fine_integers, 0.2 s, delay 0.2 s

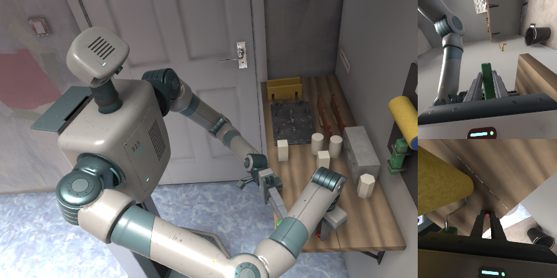R 635 19 15, 0 0 -100, 78 -62 0, 17. L 530 -7 101, 54 -84 1, 0 -1 -100, 29. Base. Camera 616 -579 997, -33 66 -67, 94 30 -16
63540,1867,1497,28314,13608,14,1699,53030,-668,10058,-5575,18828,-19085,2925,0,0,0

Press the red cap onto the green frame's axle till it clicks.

63531,1882,4850,28323,13610,12,800,53035,-679,10084,-5560,18823,-19075,1952,-16,-4,-3
